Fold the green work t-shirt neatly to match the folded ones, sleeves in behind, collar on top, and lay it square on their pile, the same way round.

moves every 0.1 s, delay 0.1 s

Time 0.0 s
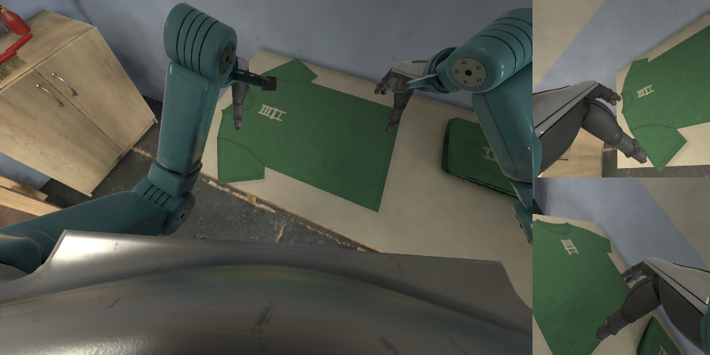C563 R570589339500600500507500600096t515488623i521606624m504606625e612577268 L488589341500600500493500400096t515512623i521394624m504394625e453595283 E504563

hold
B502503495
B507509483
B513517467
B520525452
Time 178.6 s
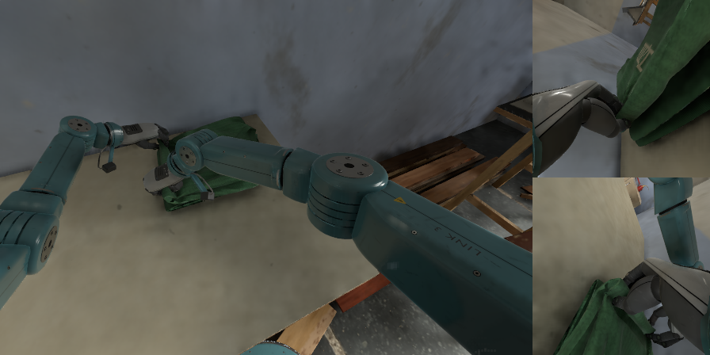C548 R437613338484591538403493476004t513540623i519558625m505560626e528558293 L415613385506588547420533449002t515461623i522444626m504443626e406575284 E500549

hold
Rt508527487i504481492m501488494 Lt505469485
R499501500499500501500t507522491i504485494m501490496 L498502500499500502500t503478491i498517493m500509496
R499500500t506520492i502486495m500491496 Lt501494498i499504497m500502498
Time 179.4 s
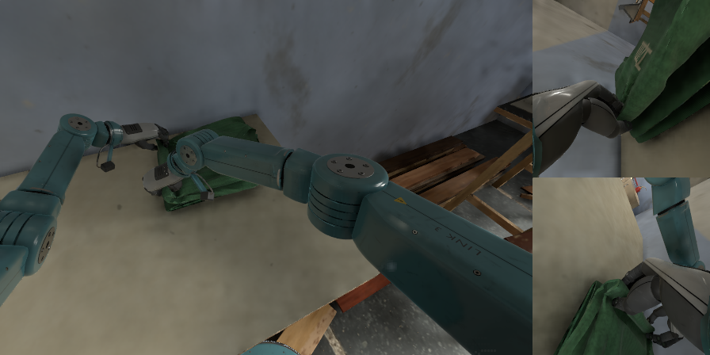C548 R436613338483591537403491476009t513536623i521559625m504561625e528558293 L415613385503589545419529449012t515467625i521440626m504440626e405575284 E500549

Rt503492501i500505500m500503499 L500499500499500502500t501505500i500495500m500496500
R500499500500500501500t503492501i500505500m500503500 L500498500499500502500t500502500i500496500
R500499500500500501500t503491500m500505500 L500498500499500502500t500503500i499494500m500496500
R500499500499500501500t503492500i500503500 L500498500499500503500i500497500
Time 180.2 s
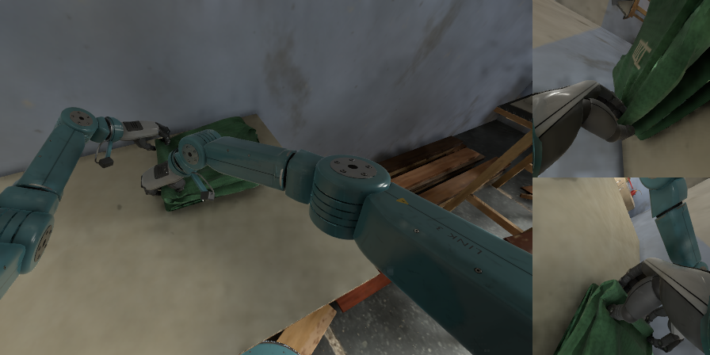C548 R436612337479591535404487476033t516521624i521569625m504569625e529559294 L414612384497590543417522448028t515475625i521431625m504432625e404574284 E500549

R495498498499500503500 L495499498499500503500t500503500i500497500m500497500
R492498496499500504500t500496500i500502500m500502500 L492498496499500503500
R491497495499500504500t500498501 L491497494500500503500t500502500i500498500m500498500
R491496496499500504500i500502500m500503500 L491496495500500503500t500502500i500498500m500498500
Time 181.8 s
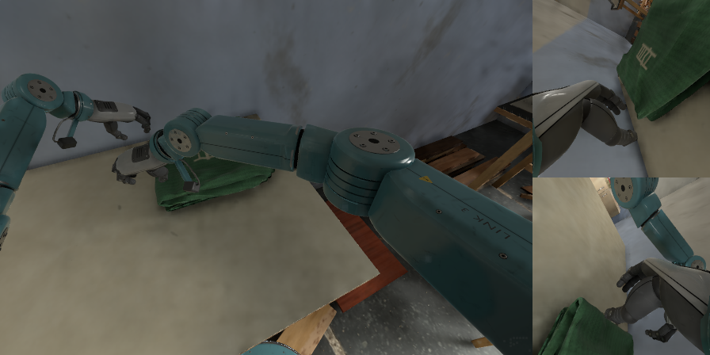C548 R432593332472590533404476482047t515516625i521578625m504578625e535549298 L404593376484591538417508445047t515484625i521422626m504422626e394568279 E500549

R510489492498504499500 L496487489500497498500
R511489492497504499500t500499500m500501500 L496487488500498498500t500501500i500499500m500499500
R513491492497504499500 L496488487499498499500
R513491491498504499500t500499500i500501500e516497505 L497489486499498499500i500499500m500499500
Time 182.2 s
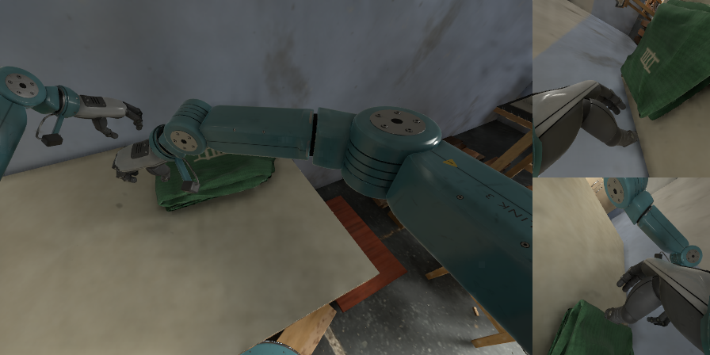C548 R436589328475592531403477489048t515515625i521579625m504579625e541544301 L403588371484592537419510442048t515485625i521422625m504421626e389567275 E500549

R514491490498504499500 L498490486499498498500
R515493490498504499500t500499500m500501500 L497490486499498498500t500501500i500499500
R515494491498504499500 L497491486500497499500
R515496491498504499500i500501500 L498493486500498499500i500499500m500499500
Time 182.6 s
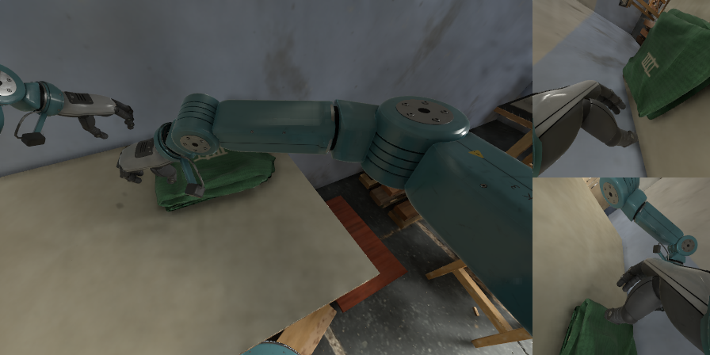C548 R443585324478593530402478496050t515514625i521579625m504580625e548543303 L402583365485592536422511439050t515486625i521421625m504421626e385567270 E500549

R514497492498503499500 L498494487499498499500
R513497492499503499500 L498495489
R512498493499503499500 L499496490500499499500
R510498494499502500500 L499496491500499499500
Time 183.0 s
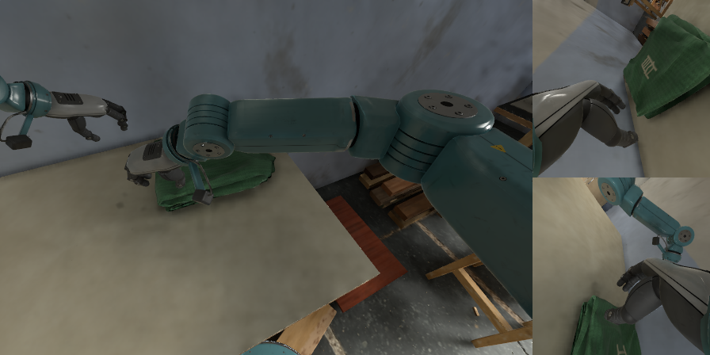C548 R448584321480593530402479501051t515514625i521580625m504580625e553541304 L401581360485592535423511437051t515486625i521420625m504420626e382567266 E500549

L499498495
hold
R500501500
hold
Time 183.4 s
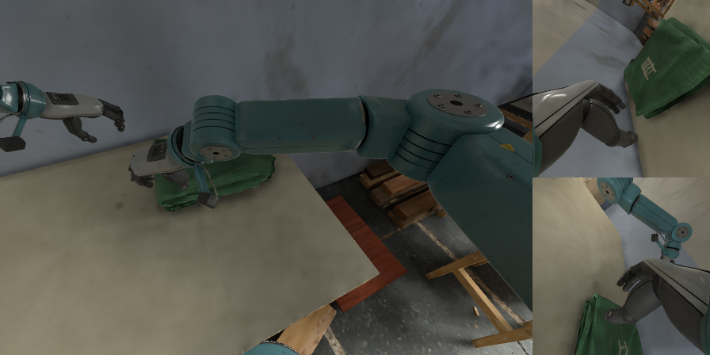C548 R450584320480594529402479502051t515514625i521580625m504580625e555541304 L401581359485593535423511437051t515486625i521420625m504420626e381566264 E500549

Rt500499500m500501500
R505500501499501500500t500498500i500501500
R512500502499502499500t500499500 L500500500
R518500503499503499500t500498500i500502500m500501500
R520500503498504500500t500499500i500501500
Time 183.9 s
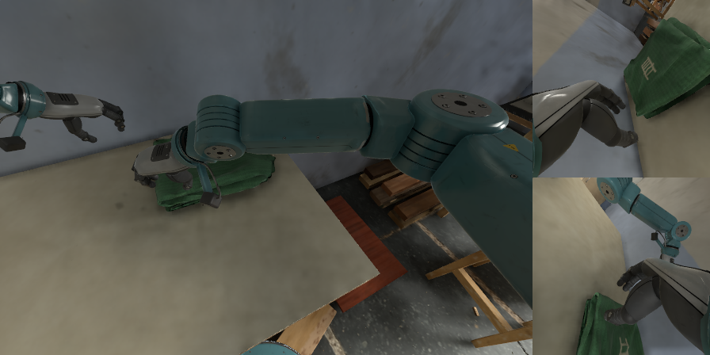C548 R453584320482594529402480504053t515513625i522581625m504581625e559541304 L401581359485593535423512437051t515486625i521420625m504420626e381566265 E500549

R522500504498505500500t500498500i500502500m500502500
R524500504498505499500i500501500m500501500
R527500505497505499500t500498500i500502500m500502500e523495499
R529500505497505499500i500501500m500501500
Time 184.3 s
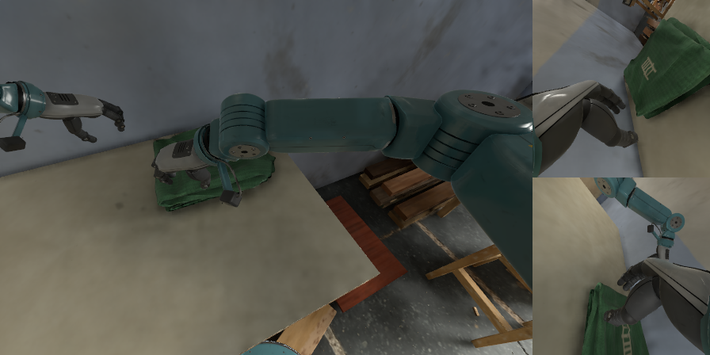C548 R462584322484595527403480510056t515512625i522582625m504582625e565542304 L401581359485593535423512437051t515486625i521420625m504420626e381566265 E500549

R531500505497505499500t500497500i500502500m500503500
R532500505497506499500t500499499m500501500
R533500506497507499500t500497499i500503500m500503500
R534500506497507499500t500499500i499501500m500501500
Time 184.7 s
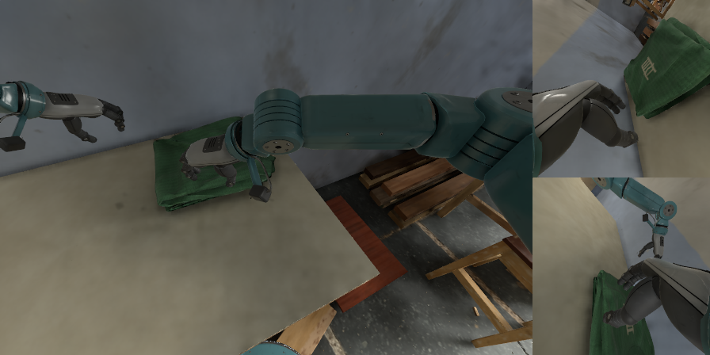C548 R476584324487596524404482520060t515509624i522584625m504584625e580541302 L401580359485593535423512437051t515486625i521420625m504420626e381566265 E500549

R536500506497506499500t500497500i499503500m500503500
R536500506497507499500t500499500i500501500m500501500
R537500506497507499500t500497500i500503500m500504500e530495488
R537500506497507499500t500499500i500501500m500501500
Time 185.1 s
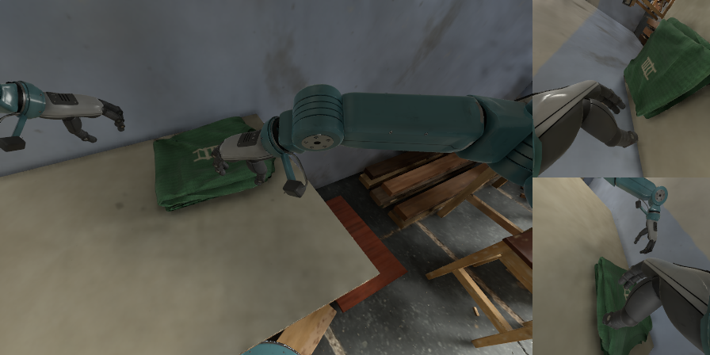C548 R492584326490597521406484530065t515507624i521587625m504587625e593540298 L401580359485593535423512437051t515486625i521420625m504420626e381566265 E500549

R538499507497508500500t500496500i500504500m500504500
R538500507497509501500t500499500i500501500m501500500
R538501506497509501500t500496500i500504500m500504500
R538502506497509501500t500499500i500501500m500501500
